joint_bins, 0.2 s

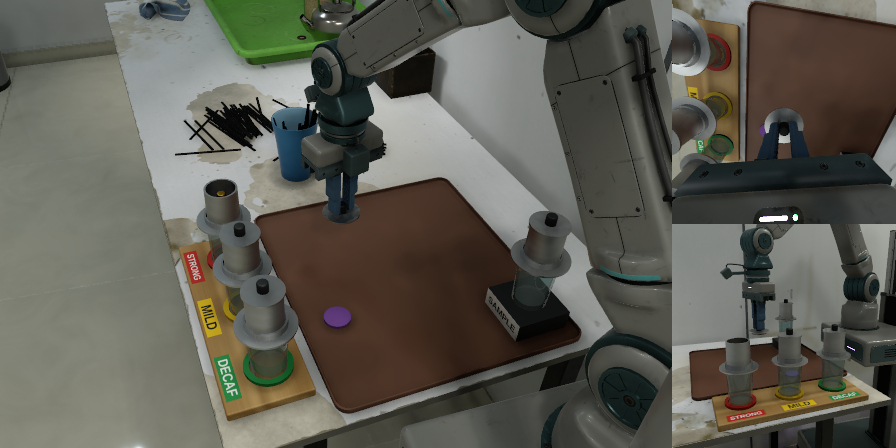R joints -22 25 0 104 0 50 6, 513 187 158, 0 0 -100, 29 -96 0, 15. Torso joints 448. Camera -229 427 743, 74 -23 -63, -29 -96 2

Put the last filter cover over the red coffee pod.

120 140 130 97 127 147 138 27 128
